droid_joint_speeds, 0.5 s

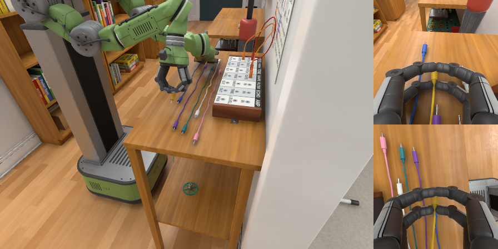R joints -12 -16 53 73 92 155 -58, 447 -203 821, -3 -34 -94, -100 9 0, 0, tips 18 -5 131, 18 4 131, -18 7 131, -18 -11 131. L joints -23 4 33 48 0 -139 -108, 480 234 778, -3 85 -53, 100 4 0, 0, tips 18 5 131, 18 -5 131, -18 -11 131, -18 6 130. Torso joints 670. Base. Camera 689 -800 1183, -25 75 -61, 96 28 -4

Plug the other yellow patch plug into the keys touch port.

[0.01, 0.02, 0.00, -0.03, 0.00, 0.02, 0.01, 1.00, 0.000, 0.000, 0.000, 0.000, 0.000, 0.000, 0.000, 0.000, 0.000, 0.000, 0.000, 0.000, 0.01, -0.07, 0.08, 0.08, 0.05, -0.05, -0.02, 1.00, 0.000, -0.007, -0.007, 0.000, 0.011, -0.013, 0.000, 0.010, -0.013, 0.000, -0.011, -0.013, 0.000, 0.000, 0.000, 0.000]
